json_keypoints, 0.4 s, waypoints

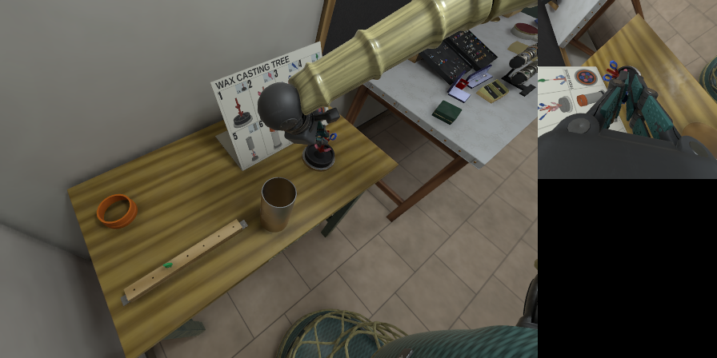R 620 -275 218, -9 -64 -76, -50 69 -52, 9. Base. Camera 414 147 707, 35 -40 -85, -69 -72 6
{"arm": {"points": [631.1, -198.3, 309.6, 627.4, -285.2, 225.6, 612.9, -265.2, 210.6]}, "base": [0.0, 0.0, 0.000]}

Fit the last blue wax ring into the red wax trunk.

{"arm": {"points": [636.5, -249.0, 256.5, 620.5, -340.5, 179.4, 612.2, -321.7, 163.2]}, "base": [-0.1, 0.0, 0.000]}
